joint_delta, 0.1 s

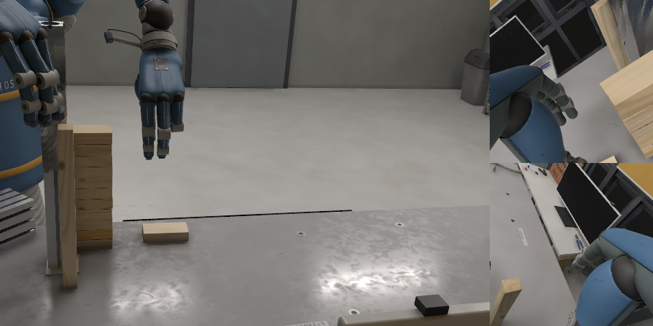R joints 166 18 -5 94 -13 -34 -6, 710 -442 1206, 0 0 -100, 100 0 0, 154, tips 26 -17 196, 37 167 198, 7 168 200, -22 168 194. L joints 140 -2 28 90 -4 -17 -24, 725 -59 1020, 2 0 -100, -71 70 -1, 79, tips 26 -23 198, 42 -127 200, 11 -127 200, -19 -65 106. Torso joints 198. Camera 1599 -1174 1555, -45 81 -38, 86 51 8

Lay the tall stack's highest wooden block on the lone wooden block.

R501500500501500502500500 L550482514489516445528501t500500500i500500500m500500500r500500500
